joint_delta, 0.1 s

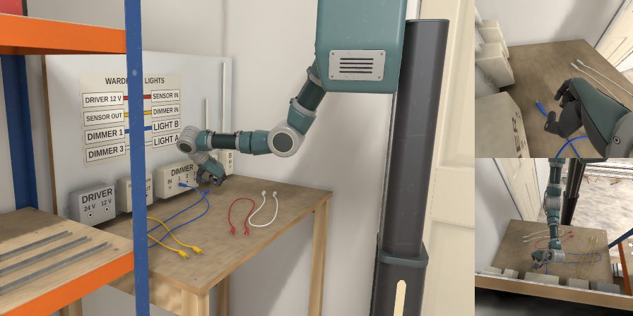R joints 24 9 0 64 -27 -101 150, 515 -369 42, 31 -29 -90, -84 -54 -11, 15, tips 17 26 106, 17 68 108, 6 44 74, -10 40 66, -21 39 59. Torso joints 915. Base. Camera 19 924 442, 28 -94 -21, -96 -29 2

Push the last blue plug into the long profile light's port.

R538503494407488542527499t500500500i500500499m500500500l500500500 B500500500
